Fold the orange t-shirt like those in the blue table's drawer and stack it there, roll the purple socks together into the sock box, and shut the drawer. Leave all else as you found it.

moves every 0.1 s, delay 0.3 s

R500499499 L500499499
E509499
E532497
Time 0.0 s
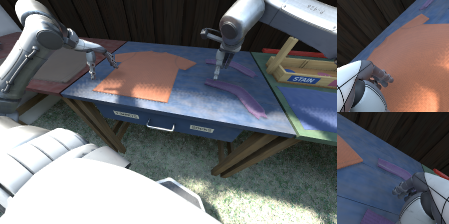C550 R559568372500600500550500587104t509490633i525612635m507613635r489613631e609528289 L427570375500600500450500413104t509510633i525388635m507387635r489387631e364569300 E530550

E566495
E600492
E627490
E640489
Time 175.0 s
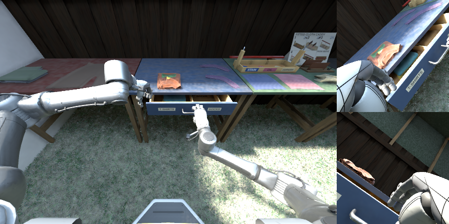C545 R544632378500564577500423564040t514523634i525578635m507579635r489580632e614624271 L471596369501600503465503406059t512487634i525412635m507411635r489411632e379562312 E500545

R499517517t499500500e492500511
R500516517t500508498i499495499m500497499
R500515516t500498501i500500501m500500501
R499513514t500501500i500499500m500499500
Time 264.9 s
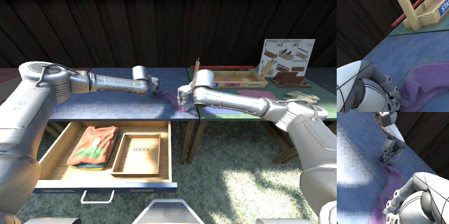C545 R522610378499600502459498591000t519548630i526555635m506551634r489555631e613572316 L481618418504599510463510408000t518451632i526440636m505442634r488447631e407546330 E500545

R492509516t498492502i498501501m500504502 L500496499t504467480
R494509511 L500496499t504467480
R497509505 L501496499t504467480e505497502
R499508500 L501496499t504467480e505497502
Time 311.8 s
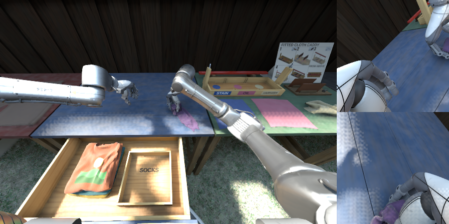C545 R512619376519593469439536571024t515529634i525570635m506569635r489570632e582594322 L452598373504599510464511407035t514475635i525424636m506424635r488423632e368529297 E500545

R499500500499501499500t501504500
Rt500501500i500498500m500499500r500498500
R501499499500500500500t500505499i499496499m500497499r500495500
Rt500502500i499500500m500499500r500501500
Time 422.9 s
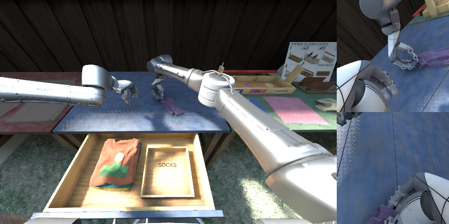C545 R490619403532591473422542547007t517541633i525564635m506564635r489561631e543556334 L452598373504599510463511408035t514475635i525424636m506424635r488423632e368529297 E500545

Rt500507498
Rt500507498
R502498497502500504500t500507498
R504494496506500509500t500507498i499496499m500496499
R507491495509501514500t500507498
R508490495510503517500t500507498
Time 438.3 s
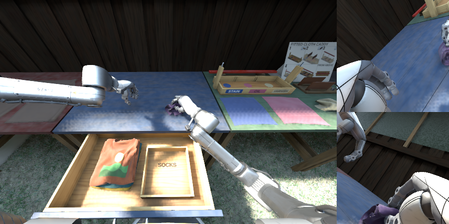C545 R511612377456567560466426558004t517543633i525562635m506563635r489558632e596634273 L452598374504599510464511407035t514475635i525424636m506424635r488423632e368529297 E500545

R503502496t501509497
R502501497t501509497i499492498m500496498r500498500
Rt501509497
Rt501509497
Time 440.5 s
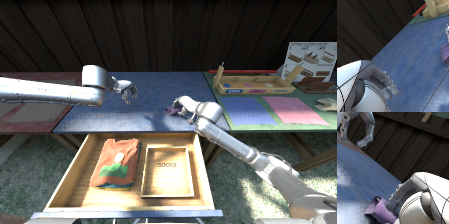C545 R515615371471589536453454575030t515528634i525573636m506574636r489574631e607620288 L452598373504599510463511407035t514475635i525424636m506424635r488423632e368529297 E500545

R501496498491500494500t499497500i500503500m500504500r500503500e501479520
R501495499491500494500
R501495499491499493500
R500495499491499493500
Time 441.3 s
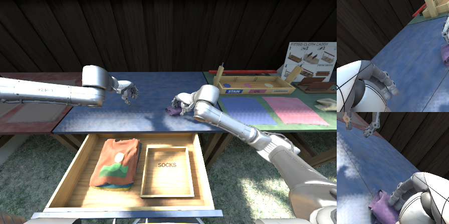C545 R516614369487599511446484583044t514521634i525581636m506581636r488581632e608604304 L452598373504599510464511407035t514475635i525424636m506424635r488423632e368529297 E500545

R494488508493499495500
R492490512492500494500
R491490514492500494500
R491491512493500495500
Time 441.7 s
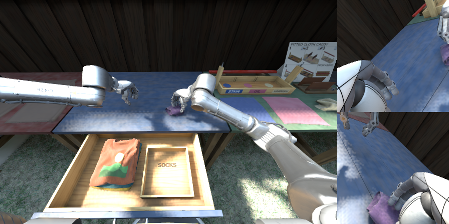C545 R516610370493600500445496583044t514521634i525581636m506581636r488581632e605597311 L452598373504599510464511407035t514475635i525424636m506424635r488423632e368529297 E500545

R495493507496499497500
hold
R501499499500500500500
hold
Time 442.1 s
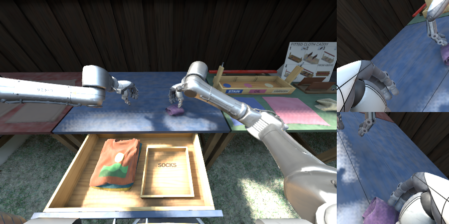C545 R512606375501599488445510583044t514521634i525581636m506581636r488581632e597588320 L452598373504599510464510407035t514475635i525424636m506424635r488423632e368529297 E500545

R499500500499501500500
R495501504497502498500
R491502508495503497500
R489503509494504496500
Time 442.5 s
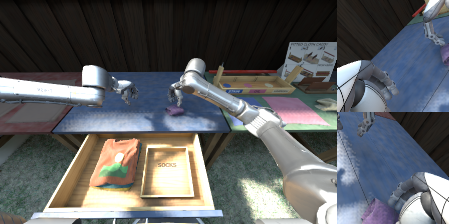C545 R512605376503599487445512582044t514521634i525581636m506581636r488581632e596587321 L452598373504599510463511408035t514475635i525424636m506424635r488423632e368529297 E500545

R490504509493504496500t500498500i500501500m500501500r500502500
R493507507493504495500t500497500i500502500m500502500r500503500
R496510505493503496500
R497512504493502496500
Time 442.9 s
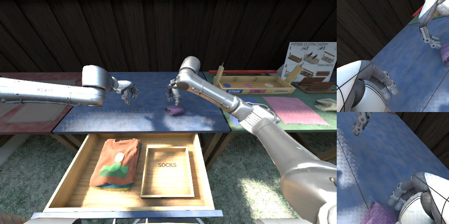C545 R509606378505598481448518583044t514521634i525581636m506581636r488581632e590584324 L452598373504599510464511407035t514475635i525424636m506424635r488423632e368529297 E500545

R498512504493501496500
R499512502494501496500
R500512500495500497500
R501512499496500498500
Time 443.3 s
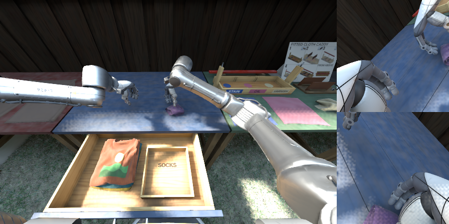C545 R507610381510595470453531583048t513519634i525582636m506583636r488584632e583582327 L452598373504599510464511407035t514475635i525424636m506424635r488423632e368529297 E500545

R501511499496500498500t500503500i500497500m500497500r500498500
R501507499497500498500t501505500i500494499m500494499r500495500
R501503498t501505500r500495500
R502501497499500500500t501504500i500496500m500495500r500495500
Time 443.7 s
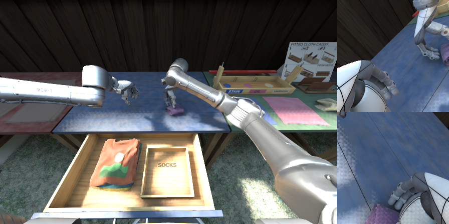C545 R506616381515591461456541580049t513518634i525583636m506583636r488584632e578582328 L452598373504599510464511407035t514475635i525424636m506424635r488423632e368529297 E500545

R502500497499500500500t500502500i500499500m500500501r500494500
R502500498499500499500t500506499i499497500m500499500r500494500
R502500497499500499500t501511498i499494499m500497499r500494500
R502501497t501511498i499494499
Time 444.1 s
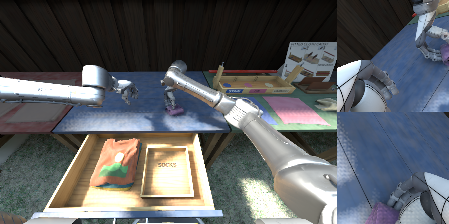C545 R506618381516589458457545578039t514523634i525577635m506578635r488579632e577582328 L452598373504599510463511407035t514475635i525424636m506424635r488423632e368529297 E500545

R502500497499500500500t500508498i500495499m500496499r500497500
R502500497t500505499i500496499m500497499r500497500
R502500497499500500500t499504500m500497500
R502500497499500499500t499503500r500498500
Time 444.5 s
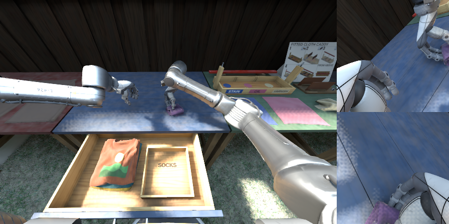C545 R507619380517588456457547578028t515530633i524573635m506575635r488572632e577582328 L452598373504599510464511407035t514475635i525424636m506424635r488423632e368529297 E500545

R502500497t499503499i500498500m500498500r500498500
R502499497501500500500t500504499i500497500m500497500r500497500
R502499497502500501500t499504499
R502498497502500502500t499504500i500497500
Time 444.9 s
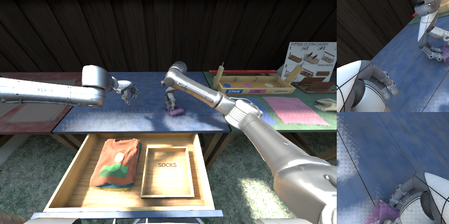C545 R507619379518588455458548577018t516536632i524568634m506572634r489569632e577582328 L452598373504599510464511407035t514475635i525424636m506424635r488423632e368529297 E500545

R502498497502500502500t499504500i500497500m500497500r500498500
R502498497502500501500t500504499
R501499497502500501500t500505499i500496500m500497500r500497500
R501499498t500506498i500496499m500497499
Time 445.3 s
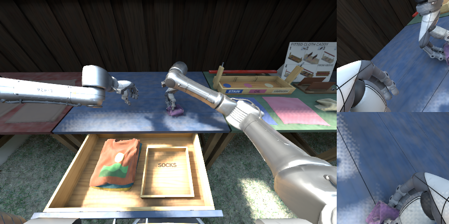C545 R508619379517589457457546578014t517537632i524566634m506569635r489566632e579583328 L452598373504599510464511407035t514475635i525424636m506424635r488423632e368529297 E500545

Rt500506499m500497499r500498500
Rt500506499i499496499m500497499r500498500
Rt500506498
Rt500506498m500497499
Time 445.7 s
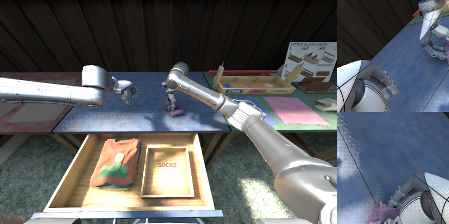C545 R508619378516590459456543579012t517538633i525564635m506567635r489564632e580584327 L452598373504599510463511408035t514475635i525424636m506424635r488423632e368529297 E500545

Rt500507498i500496499r500498500
Rt500507499
Rt500507499
Rt500507498i499496499m500497500
Rt500508498i499495499m500496500r500499499
Rt500508497
Rt500508498i500494499m500496499r500498500
R501499499t500509497i500494498m500496498r500498500
R501498499t500509497
R501497499t501510497i499494498m500496499
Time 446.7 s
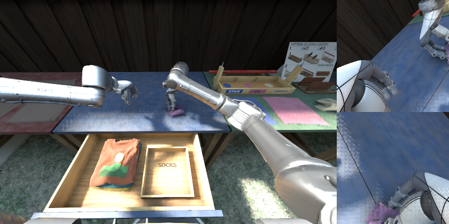C545 R508619378516590459456544579009t517538634i525563635m507565635r489560632e580584327 L452598373504599510464511407035t514475635i525424636m506424635r488423632e368529297 E500545

R501496499t501510497
R501494499t501509497r500499500
R501492499t501510497
R500490499t501510497
R500487499t501510497
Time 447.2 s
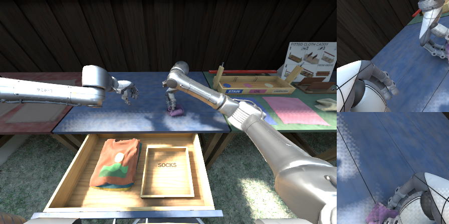C545 R508618378516590459456544579009t517538634i525562635m507564635r489559632e580584327 L452598373504599510463511407035t514475635i525424636m506424635r488423632e368529297 E500545

R501483499t501510497
R501481499t501510497
R501480499t501510497m500496498
R499479500500501500500t501510497
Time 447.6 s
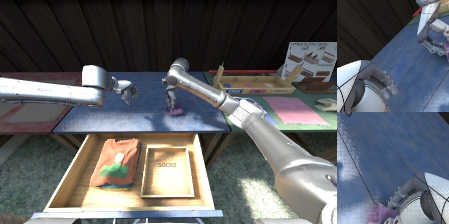C545 R508613378516590459456543579009t517538634i525562635m507564635r489559632e580582328 L452598373504599510463511407035t514475635i525424636m506424635r488423632e368529297 E500545

R496478501501502500500t501510497
R495478501501502500500t501510497e497479507
R495479501501502500500t501510497e501473507
R498486501t501510497
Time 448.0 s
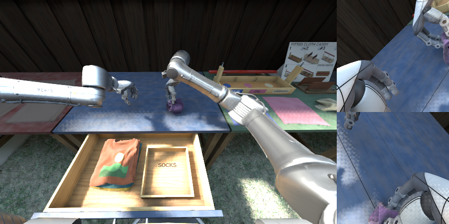C545 R507605378515590459457543579009t517538634i525562635m507564635r489559632e579578329 L452598373504599510463511407035t514475635i525424636m506424635r488423632e368529297 E500545

R500494499500501501500t501510497
Rt501510497
Rt501510497
Rt501510497
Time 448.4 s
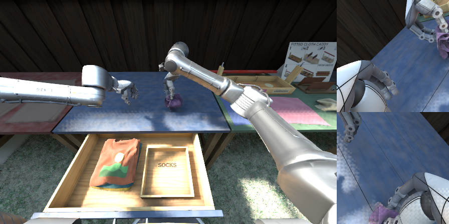C545 R505598379515590460459542581009t517538634i525562635m507564635r489559632e579569332 L452598373504599510463511408035t514475635i525424636m506424635r488423632e368529297 E500545

Rt501510497
Rt501510497
Rt501510497
Rt501510497
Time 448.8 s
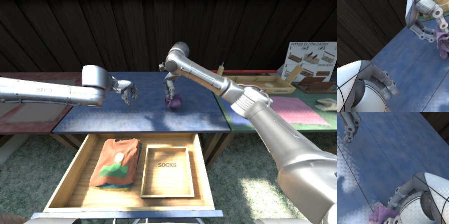C545 R505599379514590460459542581009t517538634i525562635m507564635r489559632e580569332 L452598373504599510463511408035t514475635i525424636m506424635r488423632e368529297 E500545

Rt501510497
Rt501510497
Rt501510497
Rt501510497
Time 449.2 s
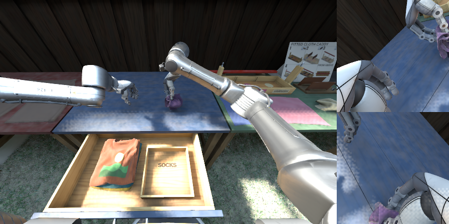C545 R505599379514590460459542581009t517538634i525562635m507564635r489559632e580569332 L452598373504599510464511407035t514475635i525424636m506424635r488423632e368529297 E500545

Rt501510497
Rt501510497
Rt501510497
Rt501510497
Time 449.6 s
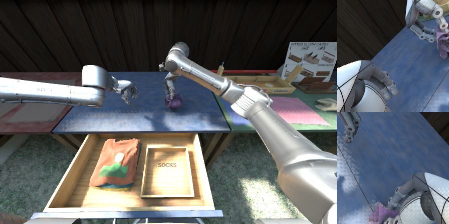C545 R505599379514590460459542581009t517538634i525562635m507564635r489559632e580569332 L452598373504599510464511407035t514475635i525424636m506424635r488423632e368529297 E500545

Rt501510497 B495500500
Rt501510497 B486500500
Rt501510497 B475500500
Rt501510497 B465500500
Rt501510497 B456501499
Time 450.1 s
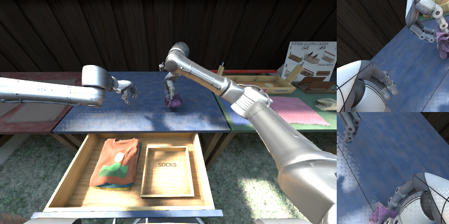C545 R505599379514590459459542581009t517538634i525562635m507564635r489559632e580569331 L452598373504599510463510407035t514475635i525424636m506424635r488423632e368529296 E500545

Rt501510497 B447501499
Rt501510497 B440500499
Rt501510497 B434500500
Rt501510497 B431501500
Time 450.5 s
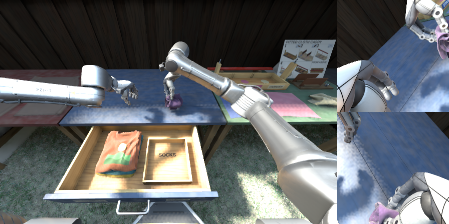C545 R505598378514590460459542581009t517538634i525562635m507564635r489559632e580569334 L452598373504599510463511408035t514475635i525424636m506424635r488423632e368529299 E500545

R501499499t501510497 B429501499
Rt501510497 B429500499
Rt501510497 B431500499
Rt501510497 B434501500
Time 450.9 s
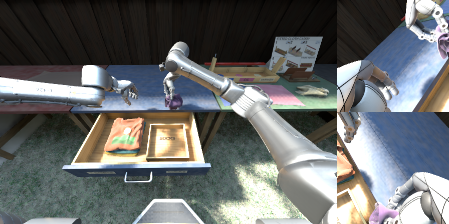C545 R505598379514590460459542581009t517538634i525562635m507564635r489559632e580569335 L452598373504599510463511408035t514475635i525424636m506424635r488423632e368529300 E500545

Rt501510497 B440501500
Rt501510497 B447500500
Rt501510497 B455500499
Rt501510497 B464500499
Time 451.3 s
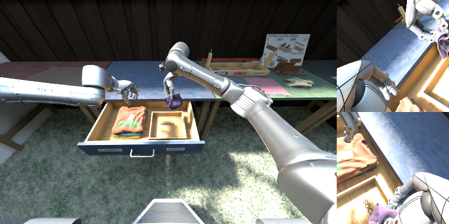C545 R505599379514590460459542581009t517538634i525562635m507564635r489559632e579569335 L452598373504599510464511408035t514475635i525424636m506424635r488423632e368529301 E500545

Rt501510497 B474500500
Rt501510497 B485500500
Rt501510497
Rt501510497
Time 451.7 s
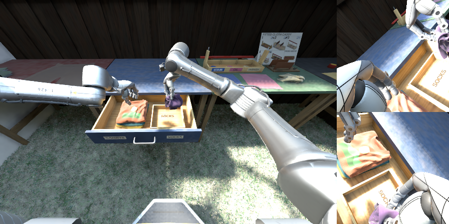C545 R505598380514591460459542581009t517538634i525562635m507564635r489559632e579570334 L452598374504599510464511408035t514475635i525424636m506424635r488423632e368529299 E500545

Rt501510497
Rt501510497
Rt501510497
Rt501510497
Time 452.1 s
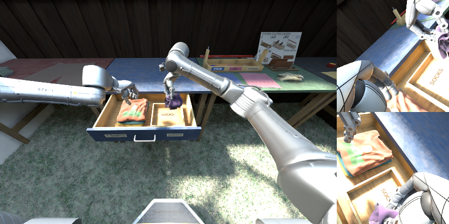C545 R505599379514590459459542581009t517538634i525562635m507564635r489559632e579569331 L452598373504599510464510407035t514475635i525424636m506424635r488423632e368529297 E500545

Rt501510497
Rt501510497
Rt501510497 L501499499
Rt501510497
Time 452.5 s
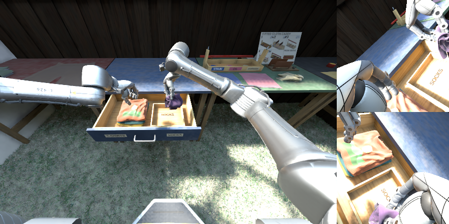C545 R505598379514591460459542581009t517538634i525562635m507564635r489559632e580569332 L452598373504599510463511408035t514475635i525424636m506424635r488423632e368529297 E500545

Rt501510497
R500501499t501510497
R495510499500503500500t501510497
R489521498500505500500t501510497
R487528498500506500500t501510497
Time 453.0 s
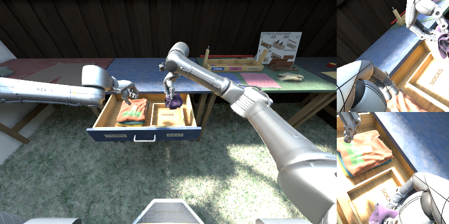C545 R505599379514590460459542581009t517538634i525562635m507564635r489559632e580569332 L452598373504599510463511408035t514475635i525424636m506424635r488423632e368529297 E500545

R489529498501507500500t501510497
R492529498501507500500t501510497
R492528498501507501500t501510497
R494528498500506501500t501510497 L501499499
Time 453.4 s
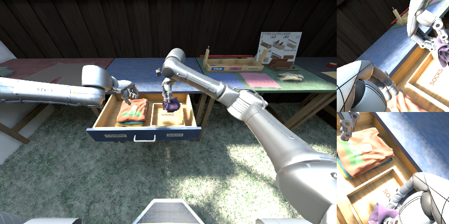C545 R501606379512590459464543583009t517538634i525562635m507564635r489559632e577574331 L452598373504599510464511407035t514475635i525424636m506424635r488423632e368529297 E500545

R497527499500505500500t501510497
R499527499500504500500t501510497
R499525499501503500500t501510497
R499522499t501510497
